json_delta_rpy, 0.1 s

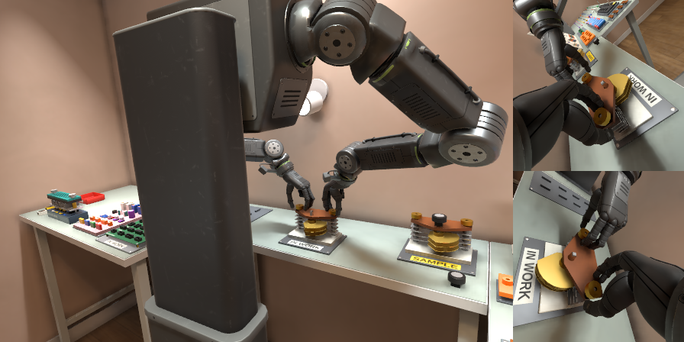R 410 -71 98, 0 -1 -100, 68 73 -1, 38, tips 12 14 104, 20 65 105, 6 65 105, -9 34 55, -18 33 50. L 419 46 96, 1 0 -100, 6 100 0, 38, tips 13 -14 104, 20 -65 105, 5 -64 105, -8 -34 55, -18 -33 50. Base. Camera -468 -364 425, 83 53 -20, 52 -85 -8

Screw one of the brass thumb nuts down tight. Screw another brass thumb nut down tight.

{"right": {"rotation": {"roll": 0.0, "pitch": 0.0, "yaw": 3.0}, "grip": 0.34, "thumb": {"thumb_x": 0.0, "thumb_y": 8.0, "thumb_z": -1.0}, "index": {"index_x": -1.0, "index_y": -4.0, "index_z": 0.0}, "middle": {"middle_x": 0.0, "middle_y": -4.9, "middle_z": -1.0}, "ring": {"ring_x": 0.0, "ring_y": 0.0, "ring_z": -1.1}}, "left": {"position": {"x": 0.0, "y": -1.0, "z": 1.0}, "rotation": {"roll": 0.0, "pitch": 0.0, "yaw": 3.5}, "grip": 0.35, "thumb": {"thumb_x": 1.0, "thumb_y": -6.0, "thumb_z": -1.0}, "index": {"index_x": -0.8, "index_y": 3.3, "index_z": 0.1}, "middle": {"middle_x": 0.0, "middle_y": 3.0, "middle_z": -1.0}, "ring": {"ring_x": 0.0, "ring_y": 0.1, "ring_z": -1.1}, "little": {"little_x": -0.2, "little_y": -0.1, "little_z": -1.0}}}
